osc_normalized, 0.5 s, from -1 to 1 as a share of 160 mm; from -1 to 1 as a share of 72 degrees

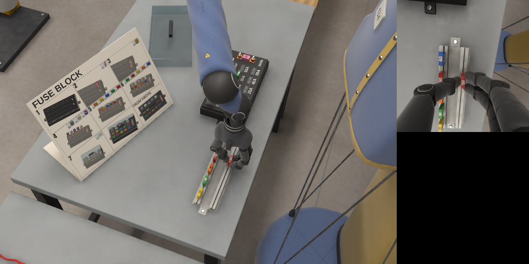R 437 -23 47, 0 0 -100, -97 24 0, 4, tips 0 -14 177, 15 12 179, -15 13 178. Base. Camera 462 737 1251, 6 -58 -81, -99 -10 0

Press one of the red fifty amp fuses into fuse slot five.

[0.002, -0.034, 0.308, 0.000, 0.000, 0.000, 1.00, 0.000, -0.014, 0.007, 0.000, 0.012, 0.006, 0.000, 0.007, 0.001, 0.000, 0.000, 0.000]
